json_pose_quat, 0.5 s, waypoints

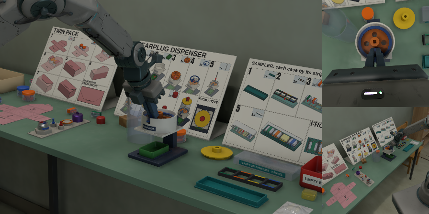R 662 -19 142, 44 22 -87, 45 -89 0, 5. Camera -6 -1369 623, 44 85 -29, 89 -45 3
{"arm": {"position": [0.662, -0.019, 0.142], "rotation": [0.061, -0.941, -0.222, -0.249], "gripper": 0.005}}

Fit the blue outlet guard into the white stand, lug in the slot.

{"arm": {"position": [0.662, -0.019, 0.136], "gripper": 0.000}}
